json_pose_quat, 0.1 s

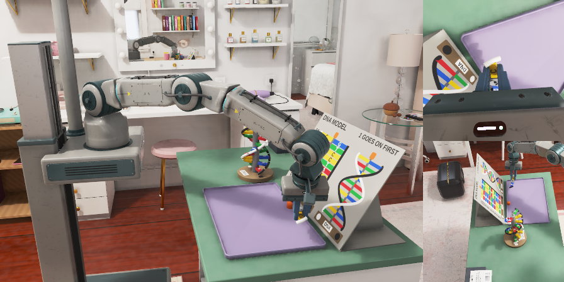R 603 -413 826, 7 31 -95, -98 18 -1, 13. Base. Camera 259 -1268 1319, 12 95 -30, 99 -13 -2
{"arm": {"position": [0.603, -0.413, 0.826], "rotation": [0.127, -0.634, 0.756, 0.100], "gripper": 0.013}, "base": [0.000, 0.000, 0.000]}

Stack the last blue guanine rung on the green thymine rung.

{"arm": {"position": [0.604, -0.396, 0.879], "rotation": [0.135, -0.547, 0.821, 0.090], "gripper": 0.000}}
